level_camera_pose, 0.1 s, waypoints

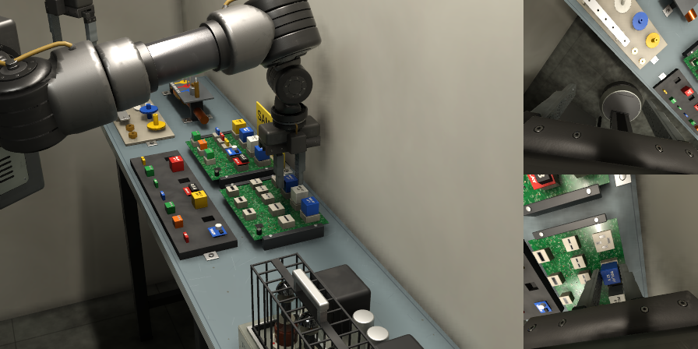R 41 711 1288, 0 100 0, 93 0 36, 30. L -431 533 1611, 0 100 0, 79 0 -61, 110. Base. Camera 1619, -1 48 88, 100 2 0
R510678572500600500593500536030 L392633653500600500579500439110 B500500500

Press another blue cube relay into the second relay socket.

R510677572500600500593500537035
